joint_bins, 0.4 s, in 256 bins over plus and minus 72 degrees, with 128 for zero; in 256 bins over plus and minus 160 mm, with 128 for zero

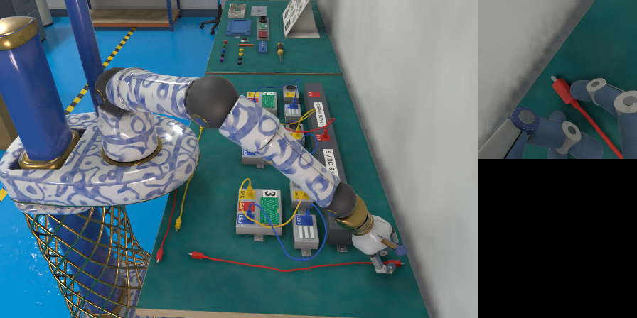R joints 42 70 29 75 -4 8 139, 718 -214 31, 62 8 -78, -78 -9 -62, 34, tips 0 29 102, 20 12 146, -20 11 146. Torso joints 588. Base. Camera 400 -826 780, -5 79 -61, 100 5 -2

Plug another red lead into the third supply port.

126 133 128 122 128 129 127 60 128 128 128 128 128 128 128 128 128 128 128 128 128
